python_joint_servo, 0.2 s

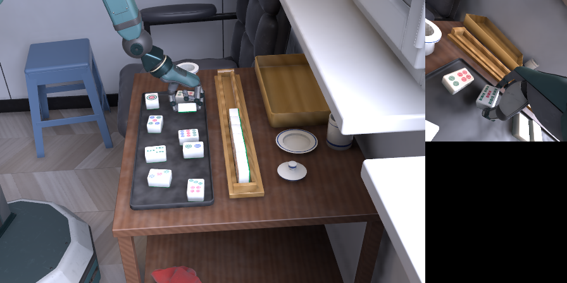R joints -16 72 93 -22 2, 613 172 40, 0 2 -100, 97 25 0, 31, tips 15 14 125, 16 77 126, 7 43 67. Torso joints 734. Camera 930 -972 779, -17 79 -59, 98 19 -3
arm.servo_j([-0.274, 1.250, 1.623, -0.382, 0.032])
arm.gripper.move(0.031)
arm.move_thumb(0.015, 0.014, 0.125)
arm.move_index(0.016, 0.077, 0.126)
arm.move_middle(0.007, 0.043, 0.067)
torso.move(0.734)

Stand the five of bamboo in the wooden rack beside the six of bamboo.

arm.servo_j([-0.303, 1.245, 1.629, -0.418, -0.364])
arm.gripper.move(0.017)
arm.move_thumb(0.016, 0.019, 0.124)
arm.move_index(0.016, 0.072, 0.125)
arm.move_middle(0.006, 0.043, 0.067)
